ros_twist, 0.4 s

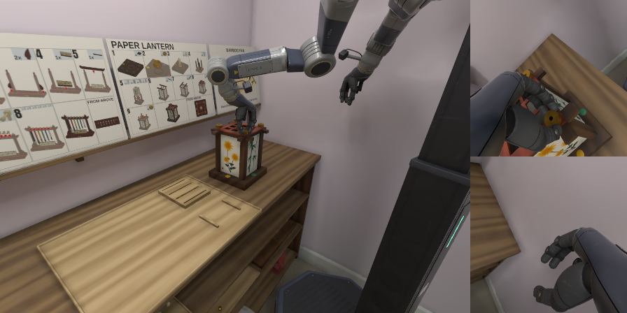R 303 -199 328, 0 0 -100, 83 -56 0, 34, tips 15 23 125, 24 71 126, 6 71 125, -10 40 67, -21 39 60. L 409 223 235, 0 0 -100, -18 98 0, 18, tips 15 -30 124, 24 -62 125, 6 -63 126, -10 -43 56, -22 -42 51. Base. Camera -255 693 498, 76 -49 -41, -53 -85 3

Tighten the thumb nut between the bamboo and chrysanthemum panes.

right_twist: {linear: {x: 0.000, y: 0.000, z: 0.000}, angular: {x: 0.00, y: 0.00, z: 0.00}}
right_gripper: {position: 0.034}
right_thumb: {thumb_x: 0.000, thumb_y: 0.000, thumb_z: 0.000}
right_index: {index_x: 0.000, index_y: 0.000, index_z: 0.000}
right_middle: {middle_x: 0.000, middle_y: 0.000, middle_z: 0.000}
right_ring: {ring_x: 0.000, ring_y: 0.000, ring_z: 0.000}
right_little: {little_x: 0.000, little_y: 0.000, little_z: 0.000}
left_twist: {linear: {x: 0.001, y: 0.000, z: -0.001}, angular: {x: 0.00, y: 0.01, z: 0.63}}
left_gripper: {position: 0.027}
left_thumb: {thumb_x: 0.002, thumb_y: 0.030, thumb_z: 0.006}
left_index: {index_x: 0.001, index_y: -0.021, index_z: 0.003}
left_middle: {middle_x: 0.000, middle_y: -0.023, middle_z: 0.006}
left_ring: {ring_x: 0.000, ring_y: 0.000, ring_z: 0.000}
left_little: {little_x: 0.000, little_y: 0.000, little_z: 0.000}
cmd_vel: {linear: {x: 0.000, y: 0.000}, angular: {z: 0.000}}
